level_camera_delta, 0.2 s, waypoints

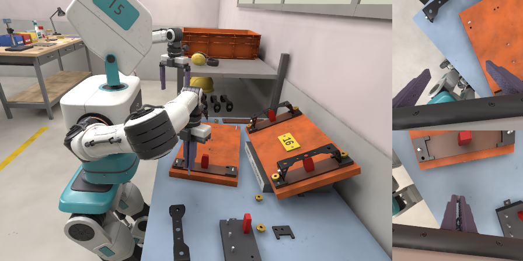R -3 510 687, 0 100 -1, 87 -1 -49, 6. L -92 388 1152, 0 100 0, 88 0 -47, 128. Base. Camera 1497, 2 47 88, 100 -4 0

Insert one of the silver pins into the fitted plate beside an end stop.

R478500549501484500494 L500499500500500500500 B500500500
